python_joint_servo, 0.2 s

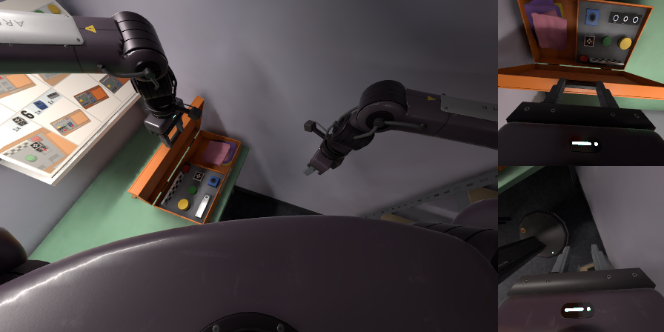R joints 106 73 -115 133 -72 -5 102, 361 -244 209, 10 11 -99, 72 -69 0, 40. L joints 123 33 -124 108 -75 14 43, 479 199 285, 8 17 -98, -91 42 0, 60. Torso joints 801. Base. Head -6 62. Camera 120 -7 713, 47 -5 -88, -10 -99 0
right.servo_j([1.854, 1.280, -2.009, 2.322, -1.249, -0.086, 1.776])
right.gripper.move(0.040)
left.servo_j([2.150, 0.579, -2.169, 1.886, -1.316, 0.237, 0.757])
left.gripper.move(0.060)
torso.move(0.801)
base.move(0.000, 0.000, 0.000)
head.move(-0.101, 1.079)

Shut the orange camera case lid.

right.servo_j([1.854, 1.280, -2.009, 2.321, -1.249, -0.086, 1.774])
left.servo_j([2.140, 0.551, -2.160, 1.891, -1.322, 0.232, 0.788])
left.gripper.move(0.057)
